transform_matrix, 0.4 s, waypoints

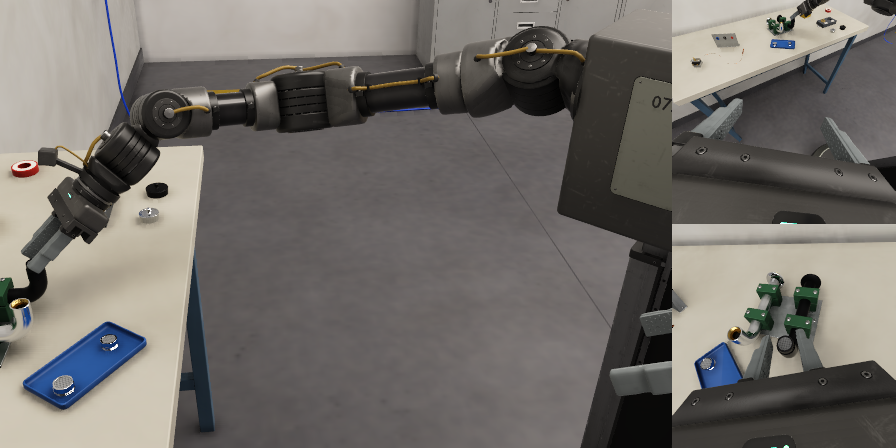R 630 -773 105, 73 -26 -63, -34 -94 0, 34. L 511 55 298, 18 -82 -54, -98 -9 -18, 110. Camera 1054 146 717, -67 -53 -52, -63 78 1
right matrix: 0.590 -0.336 0.734 0.630 -0.212 -0.942 -0.261 -0.773 0.779 -0.001 -0.627 0.105; gripper: 0.034
left matrix: -0.095 -0.980 0.177 0.511 -0.560 -0.095 -0.823 0.055 0.823 -0.178 -0.539 0.298; gripper: 0.110

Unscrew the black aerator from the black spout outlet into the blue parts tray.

right matrix: 0.210 -0.943 0.258 0.633 -0.583 -0.333 -0.741 -0.771 0.785 0.005 -0.620 0.105
left matrix: -0.095 -0.979 0.178 0.512 -0.559 -0.095 -0.824 0.056 0.824 -0.177 -0.539 0.298
